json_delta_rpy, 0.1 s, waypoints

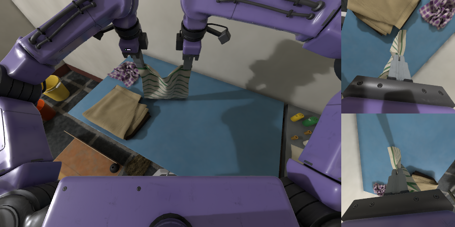R 508 -63 1123, 17 0 -99, -98 6 -17, 3. L 519 117 1123, 17 -1 -98, 98 -6 18, 3. Base. Head 0 60. Camera 117 0 1436, 50 0 -87, 0 -100 0

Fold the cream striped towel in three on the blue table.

{"right": {"position": {"x": -12.7, "y": -10.0, "z": 15.7}, "rotation": {"roll": -0.3, "pitch": 0.1, "yaw": 0.9}, "grip": 0.05}, "left": {"position": {"x": -17.9, "y": -9.1, "z": 15.6}, "rotation": {"roll": 0.1, "pitch": 0.3, "yaw": 0.9}, "grip": 0.01}, "base": {"forward": 0.1, "left": 0.0, "turn_left": 0.0}}
